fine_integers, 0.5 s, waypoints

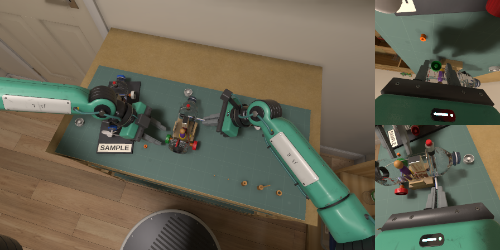R 564 182 44, -24 67 -70, 94 33 0, 5. L 429 281 55, 21 -61 -77, 94 34 0, 42. Base. Camera 306 61 700, 29 24 -93, 58 -82 -3
56361,18175,4429,-14083,-19796,-5841,490,42864,28097,5543,14524,20595,-5311,4202,0,0,0

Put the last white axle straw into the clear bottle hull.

55914,19424,4444,-14084,-19802,-5848,435,42850,28094,5548,14530,20596,-5295,4202,8,0,-2
